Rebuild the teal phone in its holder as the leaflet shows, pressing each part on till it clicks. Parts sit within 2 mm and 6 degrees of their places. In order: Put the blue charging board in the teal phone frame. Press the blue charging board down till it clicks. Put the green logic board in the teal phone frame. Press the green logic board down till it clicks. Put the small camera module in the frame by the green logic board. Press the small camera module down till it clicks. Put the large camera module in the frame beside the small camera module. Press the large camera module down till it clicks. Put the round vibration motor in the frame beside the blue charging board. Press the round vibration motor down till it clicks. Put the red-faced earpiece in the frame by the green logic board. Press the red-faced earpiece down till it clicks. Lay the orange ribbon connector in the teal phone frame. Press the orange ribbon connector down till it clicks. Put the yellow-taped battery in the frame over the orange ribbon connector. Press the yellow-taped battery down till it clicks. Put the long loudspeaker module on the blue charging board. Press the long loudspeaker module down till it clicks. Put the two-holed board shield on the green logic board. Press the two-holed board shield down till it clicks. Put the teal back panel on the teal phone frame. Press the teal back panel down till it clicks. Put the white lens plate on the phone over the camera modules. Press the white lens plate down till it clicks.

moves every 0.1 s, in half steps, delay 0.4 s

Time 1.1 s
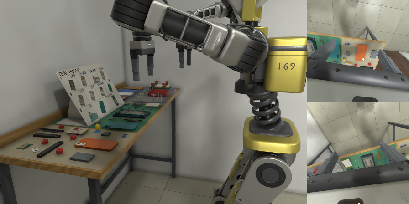C516 R539537537500600500461500408110e603469568 L492537462500600500461500408109e491486390

hold
B501500497
B503500489
B505500477
B507500466
R502500501 L501500503 B510500456
R502500501 B512499447
B514499438
B515499432
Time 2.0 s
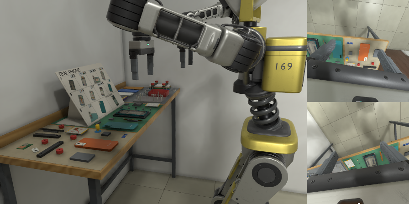C516 R543537541500600500455500411110e608469568 L491537469500600500456500410109e485486397

R502500501 B516499428
L500500500 B516499425
B517499423
B517499423
B517499425
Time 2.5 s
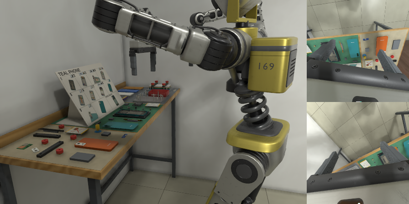C516 R559537554500600500435500424110e629469564 L491537497500600500435500424109e469486428

B516499428
B515499434
B513499441
B511499449
R498500499 B509499458
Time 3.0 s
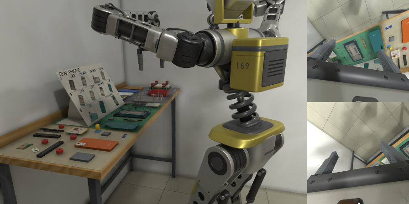C516 R582537564500600500416500446110e653469553 L501537529500600500416500445109e460486470

B507500469
B504500480
B502500491
R498500499 L499500497
L498500499
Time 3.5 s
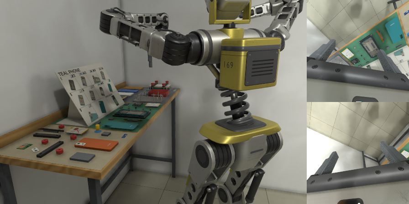C516 R598537566500600500408500462110e665469544 L512537547500600500408500462109e460486496

hold
hold
hold
L480518483500494500460
L457540464500488500460
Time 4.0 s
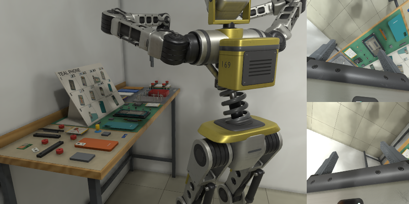C516 R599537566500600500407500463110e666469543 L512537548500600500407500463109e460486498

L436556447500480500460
L428566437500470500482
L424572432500464500500
L423572431500462500500e464542398
L424572429499462502500
L430572426497462501500
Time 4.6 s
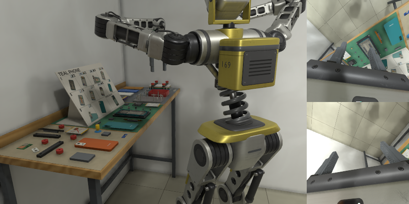C516 R599537566500600500407500463110e666469543 L504544541500600501411500455055e454491489

L439572420498462499500
L444572416500462500500
L451572411499462502500
L459572407499462502500
L462570406500462500500
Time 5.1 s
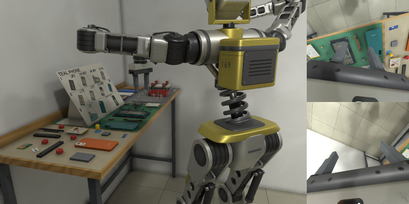C516 R599537566500600500407500463110e666469543 L482566520500600500435500424051e444506455

L462568409500466500500
L471558428500476500500e542514425
L482544453499486502500e526510457
L490524478499492502500
L497508493
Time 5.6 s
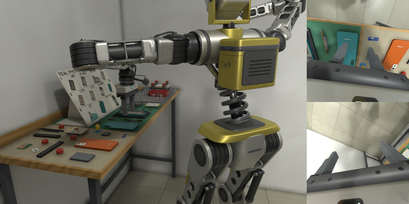C516 R599537566500600500407500463110e666469543 L469586495500600500466500406051e453515424

hold
hold
L500520500
L499538502
L497540501e483488524
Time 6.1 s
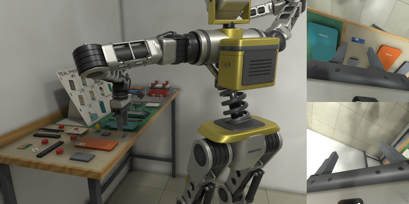C516 R599537566500600500407500463110e666469543 L466594486500600500476500403051e456516418

L500532500e485488524
L500522500e491494515
L500510500e495496509
L500504500
hold
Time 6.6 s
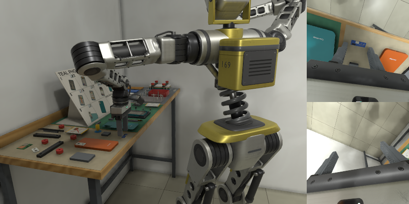C516 R599537566500600500407500463110e666469543 L465602486500600500476500403051e453514423

hold
L500500500500500500485
hold
hold
hold
hold
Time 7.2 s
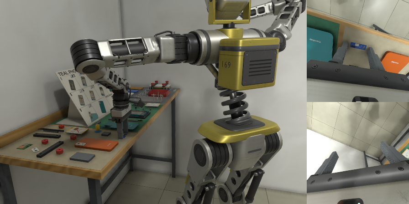C516 R599537566500600500407500463110e666469543 L465604486500600500476500403051e453514424

L500500500500500500497
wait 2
L500488500
L501472503
L505452522
L512442545500502500500
L521460581
L529486614500502500500
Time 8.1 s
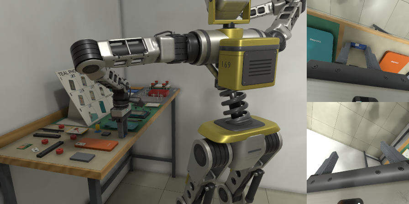C516 R599537566500600500407500463110e666469543 L465602486500600500476500403039e453513423

L532500628500504500500
L534502629
L535500627500502500500e493496648
L535500627500504500500e509494642
L534500629e523500631
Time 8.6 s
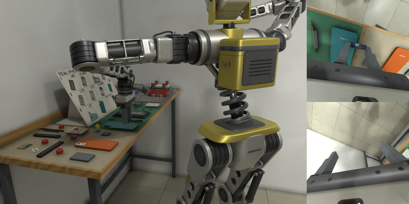C516 R599537566500600500407500463110e666469543 L471592507500600500474500403039e445514448

L533504621501504498500e533506619
L524516590
L515528556
L507522528
hold
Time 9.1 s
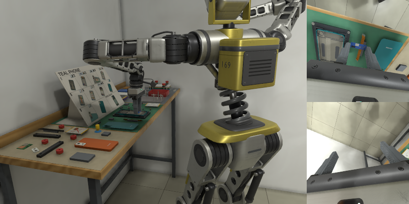C516 R599537566500600500407500463110e666469543 L480593542500600499472499404039e449514485

hold
hold
hold
L498510499
L500518500
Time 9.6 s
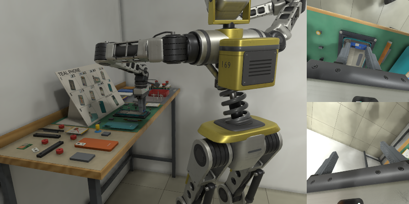C516 R599537566500600500407500463110e666469543 L483597553500600499471500404039e452516493

L500516500
L499508502500500500506
L500504500
hold
L503498499
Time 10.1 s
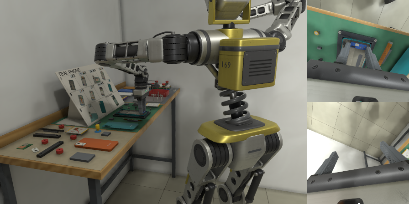C516 R599537566500600500407500463110e666469543 L483599552500600500471500404039e452518493

L504494498500500500461
hold
hold
hold
hold
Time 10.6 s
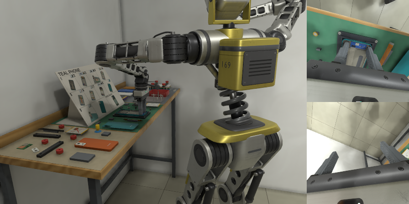C516 R599537566500600500407500463110e666469543 L484599552500600499471499404044e452518493

L500508500
L500514500
L500518500
L500518500
L500518500
hold
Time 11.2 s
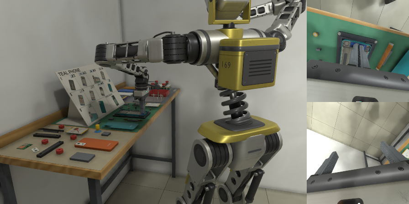C516 R599537566500600500407500463110e666469543 L484600552500600500471500404002e452518493

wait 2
L500502500
L502484497
L508462484
L514450466
L522464441
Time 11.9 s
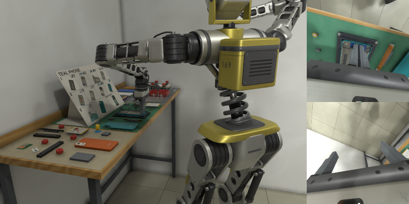C516 R599537566500600500407500463110e666469543 L484600552500600499471500404002e453518494

L530484425
L529494431e485488463
L520496452
L510498476500500500500
hold
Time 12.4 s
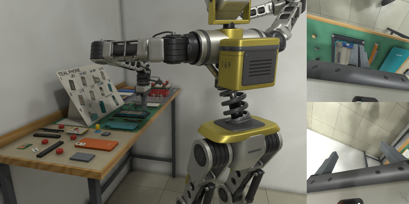C516 R599537566500600500407500463110e666469543 L488592540500600500471500404002e448514485

hold
hold
B500500501
B504500507
B511500517
B520501530
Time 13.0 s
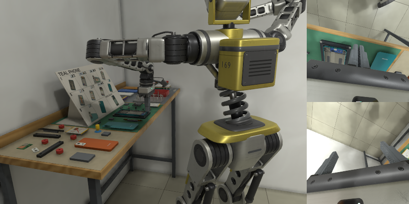C516 R599537566500600500407500463110e666469543 L491591534500600500471500404002e447513481

R496502502 L497502501 B528501542
B535501552
B540502561
R499500502 B544503568
B547503572
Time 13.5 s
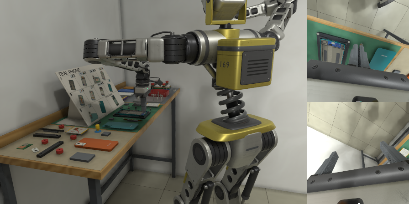C516 R587537575500600500410500456110e656469557 L483591533500600500479500402002e443513477

R497500501 B549503574
B549504575
B548504574
B545503570
B541502564
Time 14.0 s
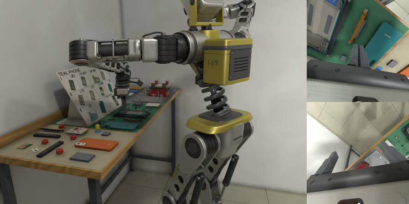C516 R547537596500600500425500434110e618469597 L457591529500600500505500400002e433513465

B537502556
B531502546
B523501536
B515500524
R506498499 B507500511
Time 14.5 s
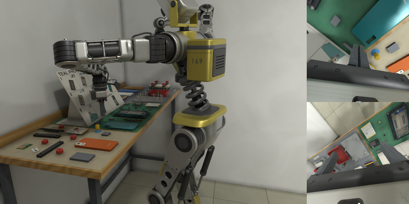C516 R503537606500600500444500417110e571469625 L433591518500600500530500405002e427513450

R504500500 L501500503
hold
hold
L500500500
hold
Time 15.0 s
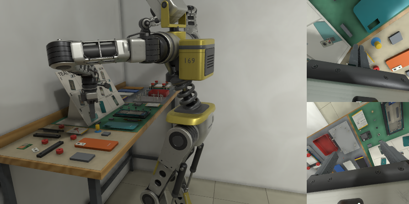C516 R490537607500600500451500413110e556469631 L427591513500600500538500407002e426513445

hold
L484500476500494500540
L465502450500486500540
L447502430500476500540
L433502419500466500514
L421502418500460500500
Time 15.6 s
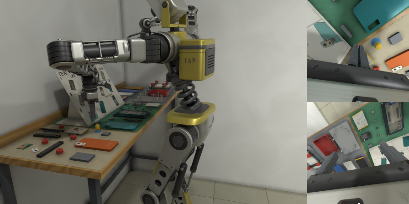C516 R490537607500600500451500413110e557469631 L427591513500600500538500407002e427513443

L414502421500458500500
L408502429500458500500
L404502434499458502500e503498495
L403502436499456502500e492496509
L402502437500456500500
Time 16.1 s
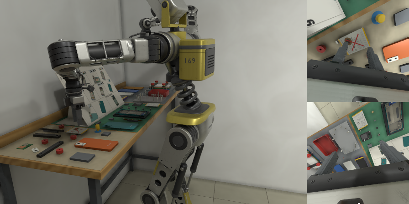C516 R490537607500600500451500413110e557469631 L409592493500600500563500422049e435513429

L404502439500460500500
L409502442499464502500
L429506452499472502500
L452510468499482502500
L476510485
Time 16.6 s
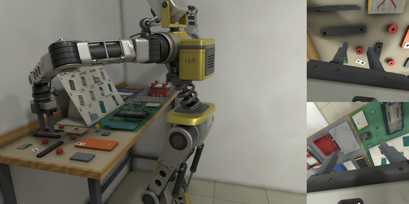C516 R490537607500600500451500413110e557469631 L382592475501600501589500454049e433514431

L492504498
hold
hold
L500520500
L498540499
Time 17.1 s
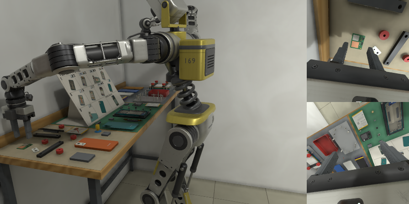C516 R490537607500600500451500413110e557469631 L368594466500600500596500471049e430516437

L500542500
L500534500
L500522500
L499512502
hold
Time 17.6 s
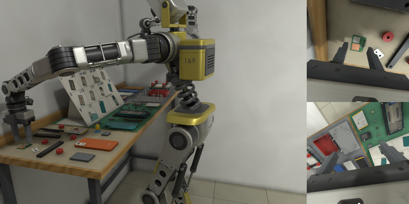C516 R490537607500600500451500413110e557469631 L368600466500600500596500471049e429519438

L500502500500498500500
L500502500500498500485
hold
hold
hold
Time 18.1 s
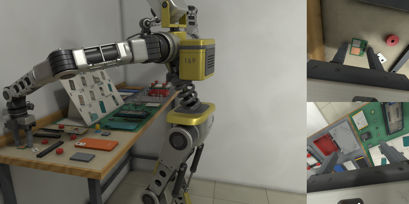C516 R490537607500600500451500413110e557469631 L368603466500600500596500471049e429520440

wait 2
L501488498
L502472501
L514452511
L532440524
L561458547e518470467
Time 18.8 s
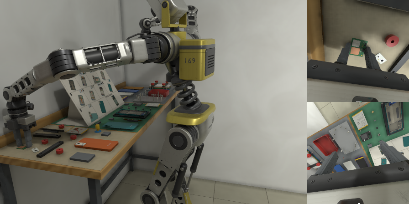C516 R490537607500600500451500413110e557469631 L368603466500600500596500472037e429520439

L587484568
L601500576
L601502576
L600500578501502498500
L602500579
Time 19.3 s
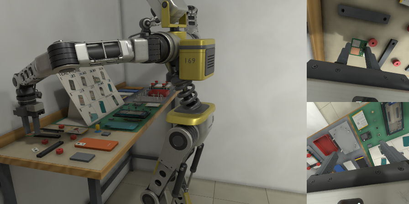C516 R490537607500600500451500413110e557469631 L381592476499600500596501472037e433513432

L602502579e483496524
L600502578
L595500582
L589500588
L582500595498500499500
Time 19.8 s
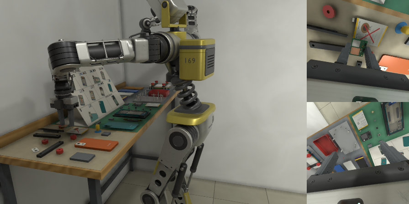C516 R490537607500600500451500413110e557469631 L406592495499600500596501471037e433513431

L574500602e462504603
L568500607e470504618
L564500610e480510619
L561500610e493514622
L561500610e504512623
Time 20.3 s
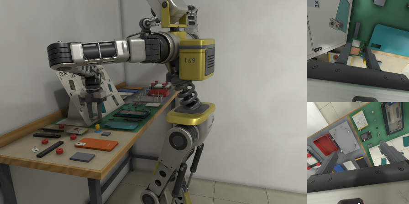C516 R490537606500600500451500413110e557469631 L431592519500600499596500470037e425514448

L561500610
L558502604
L544516577
L526526549502502501500
L511520521
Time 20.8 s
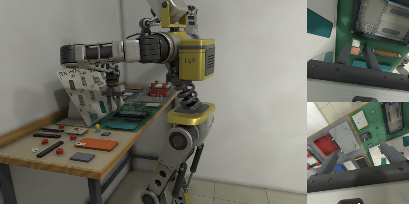C516 R490537607500600500451500413110e557469630 L450592552500600499596500471037e423518489

hold
L498502499
hold
hold
hold
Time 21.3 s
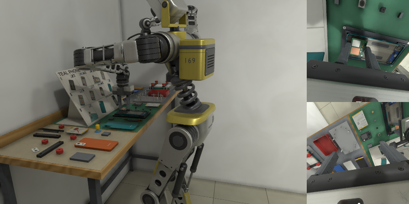C516 R490537607500600500451500413110e557469631 L457596564500600499595500470037e427522502

L501510503
L501518503500498500500
L499518502
L500510500500500500505
hold
L500502500
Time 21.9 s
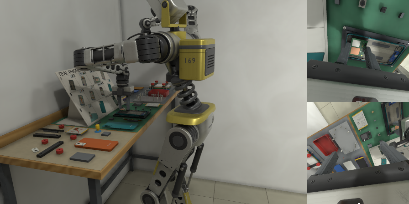C516 R490537607500600500451500413110e557469631 L457598564500600500595500470037e427523502

hold
L500500500
L500496500
L500492500500500500468
L500492500
hold
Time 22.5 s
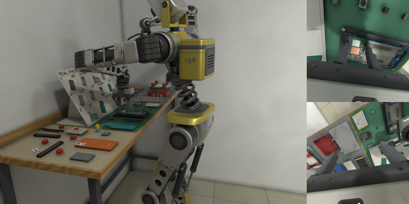C516 R490537607500600500451500413110e557469631 L457600564500600500596500471042e428524502

hold
L500502500
L500510500
L500518500
L500522500
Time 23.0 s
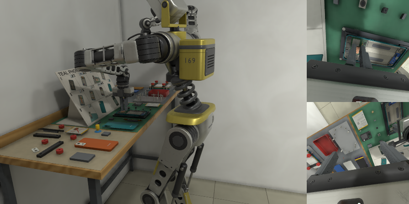C516 R490537607500600500451500413110e557469631 L457599564500600500596500471010e428523502

L499530497
L499530497
L499530497
hold
hold
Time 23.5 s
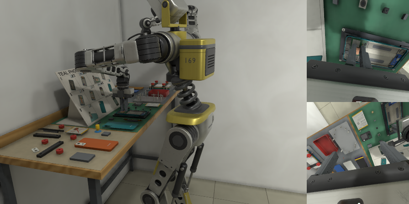C516 R490537606500600500451500413110e557469631 L457600564500600500596501470010e428524502

L501508498
L499486494500500500540
L491462473500500500540
L481448446500500500540
L471466414501500498534
L461488392
L457496379e486480378
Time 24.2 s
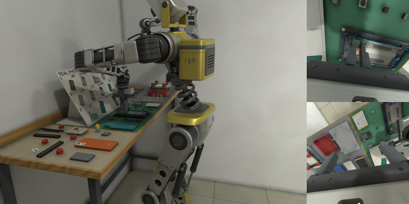C516 R490537607500600500451500413110e557469631 L457598563500600500595500470031e426522499

L457496379e496476373
L458498380
L460498379
L458496380
L461496384
